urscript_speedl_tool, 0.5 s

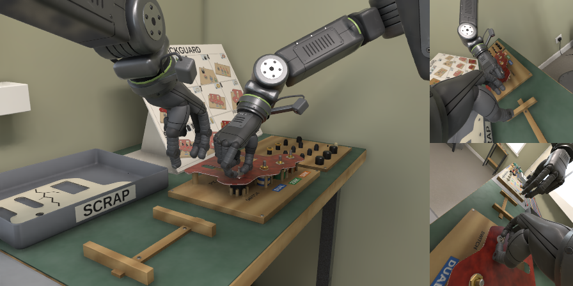R 43 243 654, -3 100 -4, -66 -5 -75, 5, tips 14 27 90, 15 53 90, 5 36 56, -8 34 51, -18 34 46. L -38 164 532, 0 100 0, -52 0 -85, 40, tips 13 -13 104, 20 -66 105, 6 -65 105, -8 -34 56, -18 -33 50. Base. Camera 273, 0 26 96, 100 -1 0

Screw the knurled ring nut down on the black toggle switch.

speedl(in_tool([-0.003, 0.002, 0.002, -0.01, -0.02, 0.20]), a=5) # right
rq_move(233) # right
set_thumb([-0.002, -0.012, 0.004]) # right
set_index([-0.001, 0.010, 0.003]) # right
set_middle([0.000, 0.000, 0.002]) # right
set_ring([0.000, 0.000, 0.001]) # right
set_little([-0.001, 0.000, 0.002]) # right
speedl(in_tool([-0.001, 0.002, 0.000, 0.00, 0.00, 0.00]), a=5) # left
rq_move(130) # left
set_thumb([0.000, 0.000, 0.000]) # left
set_index([0.000, 0.000, 0.000]) # left
set_middle([0.000, 0.000, 0.000]) # left
set_ring([0.000, 0.000, 0.000]) # left
set_little([0.000, 0.000, 0.000]) # left
set_base([0.000, 0.000, 0.000])
